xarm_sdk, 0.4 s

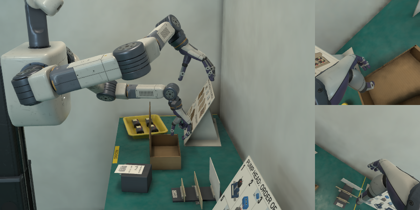R 625 23 472, 0 0 -100, 100 0 0, 96, tips 15 -12 123, 21 106 124, 4 106 125, -13 107 122, -28 104 102. L 585 356 97, -34 1 -94, -94 2 34, 42, tips 15 -18 125, 24 -75 125, 6 -76 125, -10 -40 66, -21 -39 59. Base. Camera 438 -1451 846, 2 95 -31, 100 -3 -2
right.set_servo_cartesian([625.3, 22.9, 471.5, 179.9, 0.0, 89.9])
right.set_gripper_position(850)
right.move_thumb(15.0, -12.0, 123.1)
right.move_index(21.1, 105.6, 124.2)
right.move_middle(4.0, 106.3, 125.3)
right.move_ring(-12.5, 106.7, 121.6)
right.move_little(-28.1, 104.4, 102.2)
left.set_servo_cartesian([584.6, 355.9, 97.1, 160.0, 0.0, -91.1])
left.set_gripper_position(373)
left.move_thumb(15.0, -18.2, 124.6)
left.move_index(23.8, -75.0, 125.0)
left.move_middle(6.1, -75.7, 125.0)
left.move_ring(-9.8, -39.9, 65.6)
left.move_little(-21.4, -39.0, 59.2)
base.move(0.0, 0.0, 0.0)

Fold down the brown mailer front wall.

right.set_servo_cartesian([624.6, 23.0, 471.8, 179.9, -0.1, 89.9])
left.set_servo_cartesian([585.3, 355.1, 93.1, 160.1, -0.1, -91.1])
left.set_gripper_position(370)
left.move_thumb(15.1, -18.4, 125.0)
left.move_index(23.8, -75.4, 124.9)
left.move_middle(6.1, -75.3, 125.9)
left.move_ring(-9.9, -40.8, 66.4)
left.move_little(-21.3, -38.9, 59.0)
